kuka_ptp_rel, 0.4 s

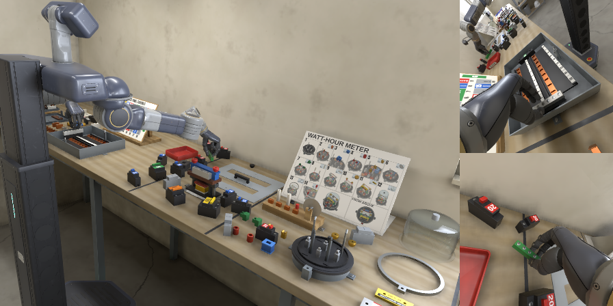R joints 11 77 -87 50 42 -71 76, 691 -122 49, 0 0 -100, 88 -47 0, 8, tips 16 33 124, 24 57 125, 2 54 125, -10 43 56, -22 42 51. L joints 73 80 -80 28 102 -111 -132, 357 589 72, -1 2 -100, 1 100 2, 16, tips 14 -28 124, 18 -59 124, 3 -59 123, -10 -43 57, -22 -41 51. Torso joints 587. Base. Camera -551 -1182 658, 75 57 -34, 62 -78 9

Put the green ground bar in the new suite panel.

R: PTP_REL {A1 0.04, A2 0.00, A3 0.00, A4 0.06, A5 -0.01, A6 -0.01, A7 0.02}
R: GRIP(0.0)
R: SET_thumb({thumb_x -1.5, thumb_y -0.4, thumb_z 0.5})
L: PTP_REL {A1 -0.10, A2 0.13, A3 0.51, A4 -1.02, A5 0.40, A6 -0.90, A7 -0.78}
L: GRIP(17.7)
L: SET_thumb({thumb_x 1.1, thumb_y -1.8, thumb_z 0.9})
L: SET_index({index_x 3.9, index_y -3.3, index_z 0.8})
L: SET_middle({middle_x 2.5, middle_y -4.0, middle_z 1.6})
L: SET_ring({ring_x 0.1, ring_y 3.3, ring_z 5.4})
L: SET_little({little_x 1.0, little_y 1.4, little_z 6.9})
